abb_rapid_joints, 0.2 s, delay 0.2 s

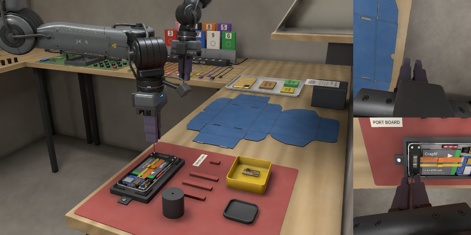R joints -3 -5 -30 87 72 -84 127, 352 -110 72, 0 0 -100, 18 -98 0, 12. L joints 45 63 -92 117 -49 -29 40, 269 248 126, 0 -17 -99, -100 -1 0, 10. Torso joints 707. Base. Camera 754 -761 426, -42 83 -37, 89 45 -2
T_ROB_R: MoveAbsJ [-2.5,-5.2,-29.6,87.5,71.5,-83.9,127.5], vmax, fine, tool0;
T_ROB_R: g_MoveTo 11.9;
T_ROB_L: MoveAbsJ [44.5,63.3,-92.2,117.2,-49.1,-28.6,39.6], vmax, fine, tool0;
T_ROB_L: g_MoveTo 9.8;
Set_torso [706.8];
Set_base [0.0,0.0,0.0];

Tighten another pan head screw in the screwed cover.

T_ROB_R: MoveAbsJ [-3.1,-1.3,-32.5,90.3,63.5,-86.6,116.3], vmax, fine, tool0;
T_ROB_R: g_MoveTo 0.0;
T_ROB_L: g_MoveTo 9.9;
Set_base [0.1,-0.2,0.0];
